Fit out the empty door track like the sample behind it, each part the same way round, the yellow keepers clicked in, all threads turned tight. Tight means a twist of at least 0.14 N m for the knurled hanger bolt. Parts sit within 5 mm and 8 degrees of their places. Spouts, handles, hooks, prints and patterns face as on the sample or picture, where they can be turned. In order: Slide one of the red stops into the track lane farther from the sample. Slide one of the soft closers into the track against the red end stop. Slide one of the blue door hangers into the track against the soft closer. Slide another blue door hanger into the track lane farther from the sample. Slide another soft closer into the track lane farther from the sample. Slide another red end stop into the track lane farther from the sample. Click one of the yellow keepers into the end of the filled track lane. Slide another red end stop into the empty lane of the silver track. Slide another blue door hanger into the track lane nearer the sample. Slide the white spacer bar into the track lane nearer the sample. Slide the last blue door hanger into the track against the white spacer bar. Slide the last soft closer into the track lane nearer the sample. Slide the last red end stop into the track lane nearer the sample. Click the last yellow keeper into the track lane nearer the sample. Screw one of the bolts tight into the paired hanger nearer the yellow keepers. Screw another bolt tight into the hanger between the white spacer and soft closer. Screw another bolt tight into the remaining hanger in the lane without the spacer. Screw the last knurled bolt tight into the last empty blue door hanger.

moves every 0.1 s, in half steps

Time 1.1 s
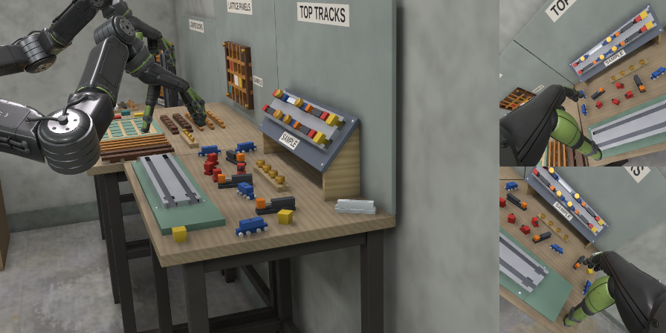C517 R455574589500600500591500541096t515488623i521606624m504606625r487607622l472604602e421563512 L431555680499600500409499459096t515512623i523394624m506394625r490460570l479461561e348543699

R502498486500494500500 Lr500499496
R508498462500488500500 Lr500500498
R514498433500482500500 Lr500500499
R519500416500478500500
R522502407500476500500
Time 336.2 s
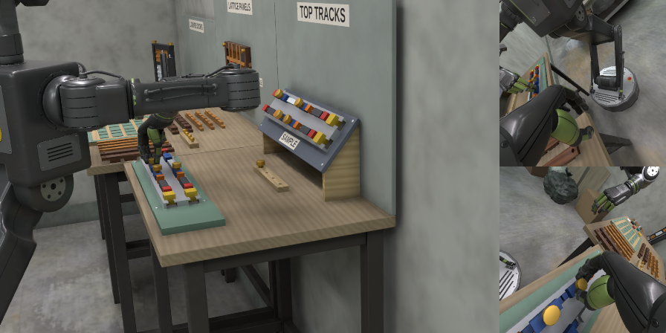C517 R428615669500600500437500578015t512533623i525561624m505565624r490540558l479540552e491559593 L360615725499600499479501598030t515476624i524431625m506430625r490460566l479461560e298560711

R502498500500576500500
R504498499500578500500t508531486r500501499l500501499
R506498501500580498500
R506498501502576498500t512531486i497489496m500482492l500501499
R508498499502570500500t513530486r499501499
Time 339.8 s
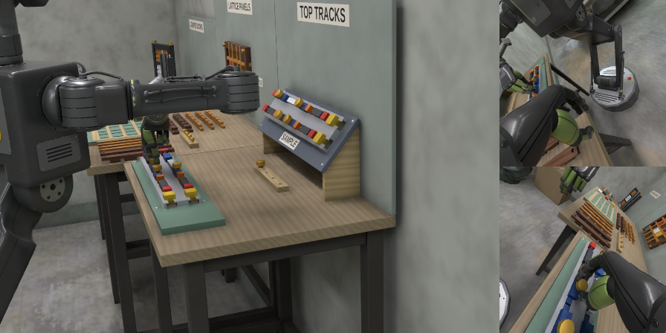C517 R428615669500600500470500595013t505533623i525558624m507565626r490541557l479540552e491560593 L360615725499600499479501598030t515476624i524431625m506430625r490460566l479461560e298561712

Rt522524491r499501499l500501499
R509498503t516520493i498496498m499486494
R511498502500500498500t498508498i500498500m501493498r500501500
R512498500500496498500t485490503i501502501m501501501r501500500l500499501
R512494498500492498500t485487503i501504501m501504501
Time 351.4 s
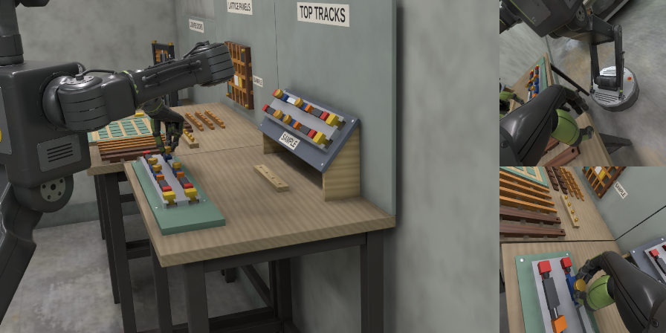C517 R434613695500600500555500584017t515529624i524561625m506562625r490543556l478541551e476548622 L360615725499600499479501598030t515476624i524431625m506430625r490460566l479461560e298560712

R500502498500578500500t501513497i498493498m500494498e452506554
R499502496500588500500t501514496
R499502496500584500500t502514496
R499500496500570498500e454512540
R499494496500540498500t503513496
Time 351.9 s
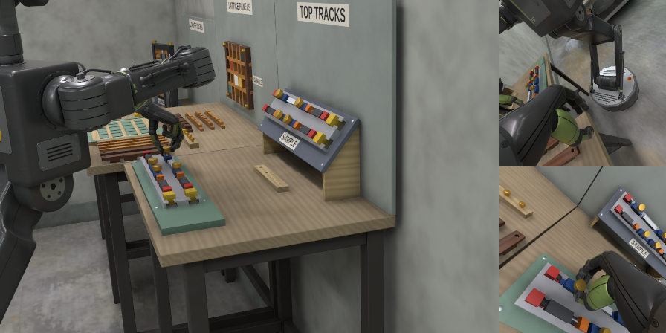C517 R434613695500600500596500527017t514529624i523561625m506562625r490543556l478541551e463551634 L360615725499600499479501598030t515476624i524431625m506430625r490460566l479461560e298560712

R499488496500514500500
hold
Rt502512497i499493498
Rt502511497i499494498m500495497
Rt501510497
Rt501507498i499496498m500496498
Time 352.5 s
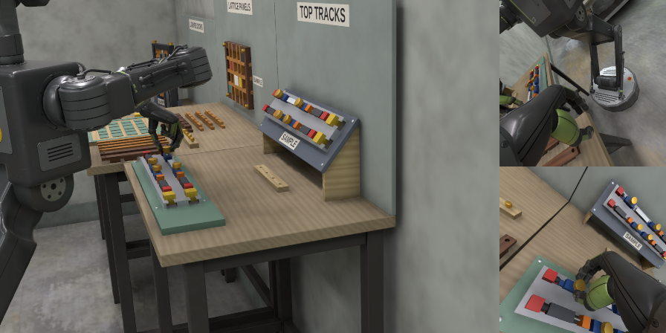C517 R434613695500600500598500521018t515529624i524562626m506562625r490543556l478541551e462551635 L360615725499600499479501598030t515476624i524431625m506430625r490460566l479461560e298560711

R501498496500494500500t500503500i500498500m500499500
R501502496500486500500t500499500i500501500m500501500
R501502496500462500500t500497500i500503500m500503500
R501500496500436500500t500495500i500505500m500505500
R501500496500414500500t500494500i500507500m500507500r500498503l500499501e549482452
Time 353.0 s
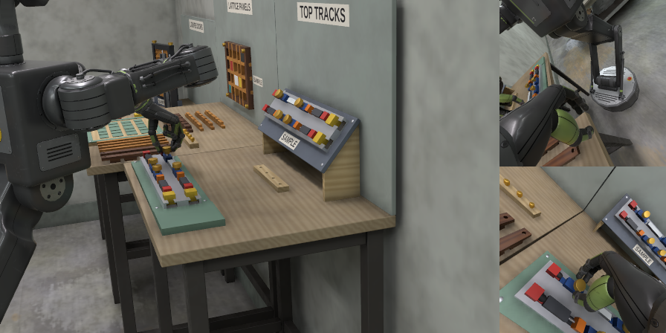C517 R434613694500600500588500548024t515526624i524565626m506565625r490543556l478541551e468550631 L360615725499600499479501598030t515476624i524431625m506430625r490460566l479461560e298560712

R502498498500400500500t500498500i500504500m500504500r500499503l501498505
R499498496500394502500r500498506l500499504
R499498496500396502500r500499503l500499503e554502431
R500498498500406500500r500500502l500500502
R500498498500416502500m501500500r500500502e522490462
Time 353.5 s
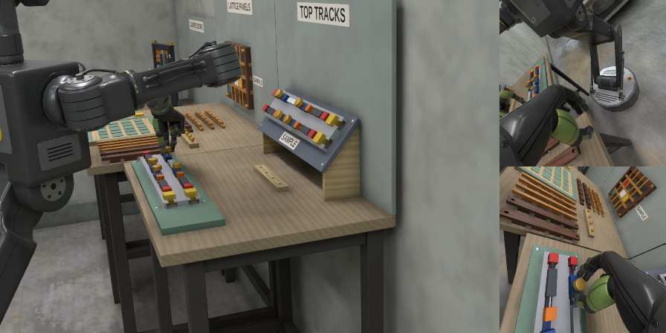C517 R434613694501600499512501599031t515524624i524569626m506569625r490541562l478539556e481548614 L361615725499600499479501598030t515476624i524431625m506430625r490460566l479461560e298560712

R500500498500424502500l501500502
R502496498502428502500r500500502
R502498498502432502500r500500502l501500502
R502498500502434500500t500505500i500494500m500495500r500499502
R502498498500430500500r500499502e501572508
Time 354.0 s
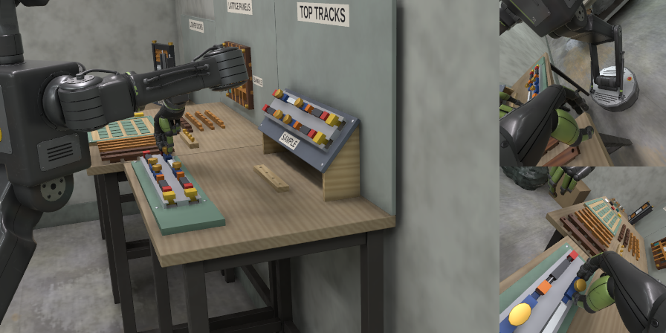C517 R434613694501600500447500585028t515525624i524568626m507568625r490541565l479539559e484550610 L360615725499600499479501598030t515476624i524431625m506430625r490460566l479461560e298560712

R500498498500424500500i500495500m500495500l500500501e491594520
R501500496500424500500m500499500e479578532
R499498496500424500500t501513497i499493498m499494498r500500499l500500499
R499498496500448500500t502526491i498487496m499488495r500500497l501500497
R500498498502506500500t503531487i497484494m499485493
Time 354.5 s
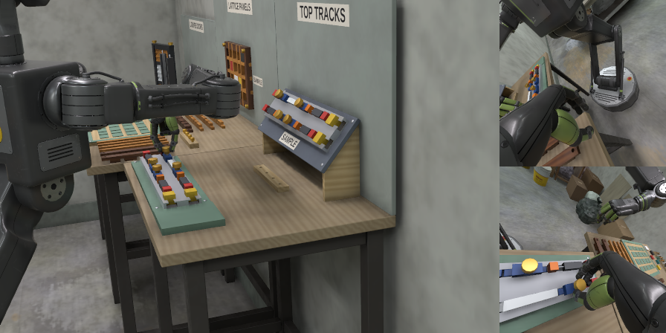C517 R434613694500600500408500538018t516530624i524563625m506563625r490540565l478539559e480567617 L360615725499600499479501598030t515476624i524431625m506430625r490460566l479461560e298560711

R502498498502556500500t502526489i498486494m500488494r500500497l501501497
R501498496502574500500t501523491i498486495m500488495r500500497
R499498496500578500500t501519494i498489497m500490497l500500498e520466471
R500498498500576500500t501517495i498490498m500491497r500500497l500500498 Le504506501
R500498498500572500500t502513496i498492498m500493497l500500498e505456493
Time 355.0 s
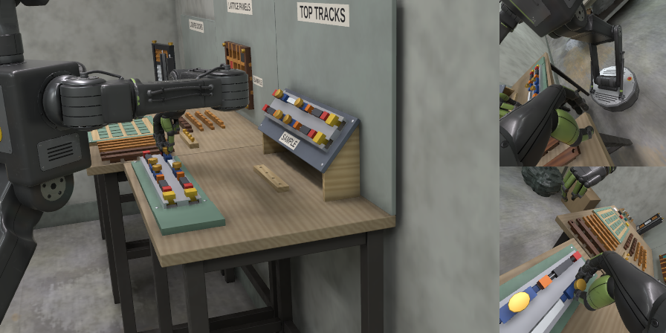C517 R434613694500600500446500584017t514531624i524562625m506563625r490540561l479540555e485560609 L360615725499600499479501598030t515476624i524431625m506430625r490460566l479461560e298560711

R499500496500572500500t502510497i499495498m500495498r500501497l500501498
R501500496498574500500t502507499i499497499m500497499l500501498
R502498498500580500500t502505499i499498499m500498499
R500498498500588500500i499497499m500497499r500502500e474494543
R500500498500596500500t501505499m500498499r500501501l500500501
